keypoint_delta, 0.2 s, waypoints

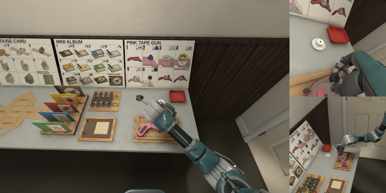R 97 632 352, -1 100 -1, 71 1 71, 20, tips 15 30 125, 24 66 126, 7 64 126, -10 40 66, -22 39 60. Base. Head 0 52. Camera 685, 0 79 62, 100 0 0

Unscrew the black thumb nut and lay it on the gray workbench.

R500501500513500511486499489t502525491i498486496m499489495r500500497l501500498 B500500500
